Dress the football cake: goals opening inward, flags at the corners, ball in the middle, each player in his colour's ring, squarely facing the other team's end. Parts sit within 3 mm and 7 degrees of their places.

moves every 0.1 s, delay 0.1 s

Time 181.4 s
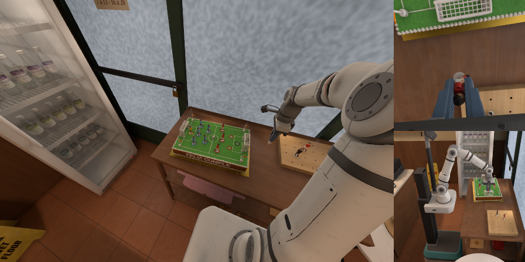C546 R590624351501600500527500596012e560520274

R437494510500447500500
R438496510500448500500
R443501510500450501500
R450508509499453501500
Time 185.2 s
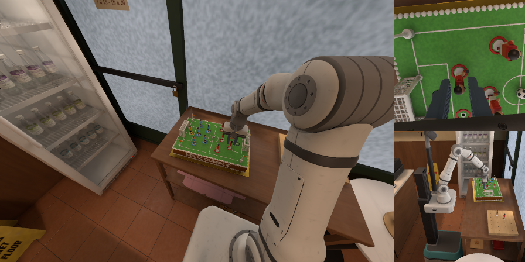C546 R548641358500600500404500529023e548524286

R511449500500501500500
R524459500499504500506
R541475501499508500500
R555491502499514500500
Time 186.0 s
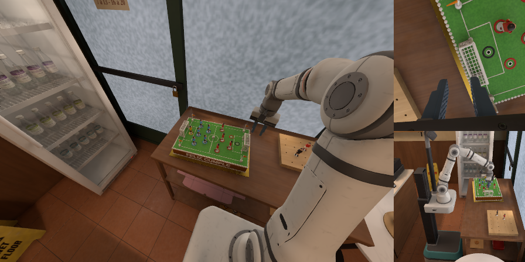C546 R580623359499600499419500558029e557521278

R568512502500529499500
R568513502500529499500
R567513502500529499500
R567514502500529499500
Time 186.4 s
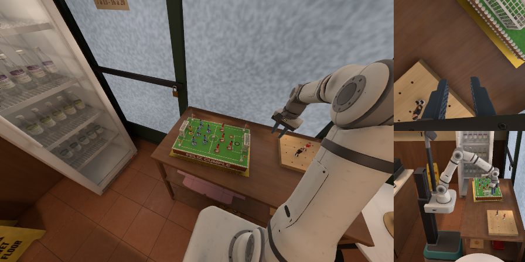C546 R607628359499600499449500586029e568526285

R567513502500529499500
R567514502500530499500
R567514502500530500500
R565515502500529500500
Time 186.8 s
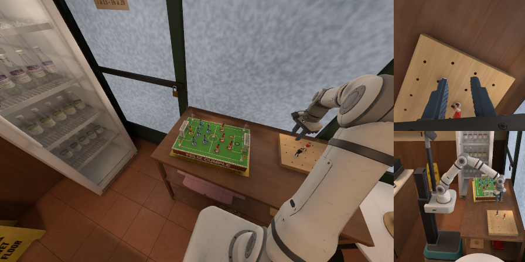C546 R634633360499600499488501599029e582534291

R562516502500527499500
R552518502500524499500
R539520502500520499500
R524520501500515499500
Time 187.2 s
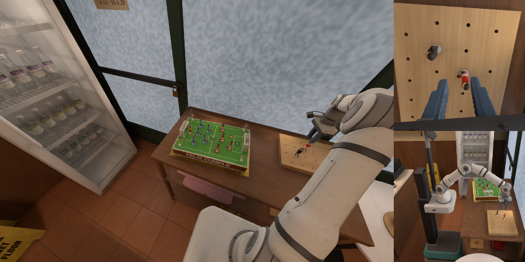C546 R657640361499600499524501597029e597546297

R511516501500509499500
R503510500
hold
R499501500500500500500
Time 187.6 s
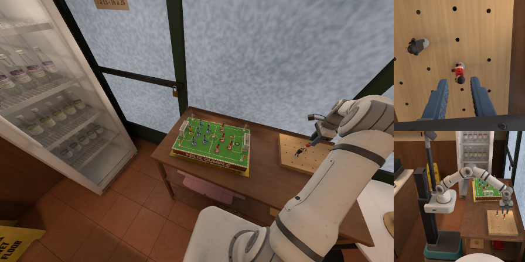C546 R662646361500600500535501594029e602552299

hold
hold
hold
R499506500
R498514501
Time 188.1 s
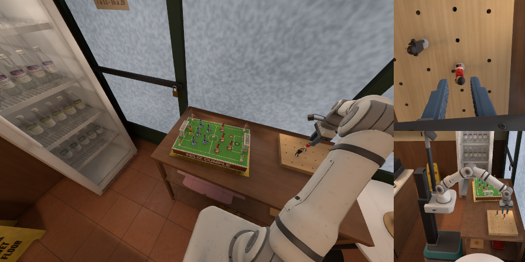C546 R662646361500600500535501594029e602552299

R499521501
R500522501
R500518500
R500512500500500500480
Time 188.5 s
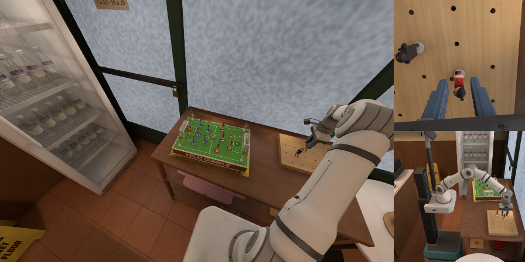C546 R661654361499600499535501594029e604554301

R500505500
hold
hold
hold
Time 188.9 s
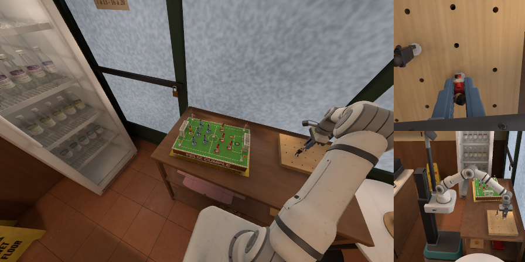C546 R661656362499600499535501594013e604556301

hold
R500498499
R500492499
R500483500
R499466500
R496452500
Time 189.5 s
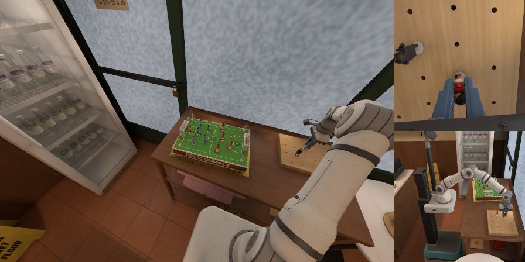C546 R662653361500600499535501594012e604554301

R489443501
R479446503500502500500
R461458507500506500500
R445472509500510500500
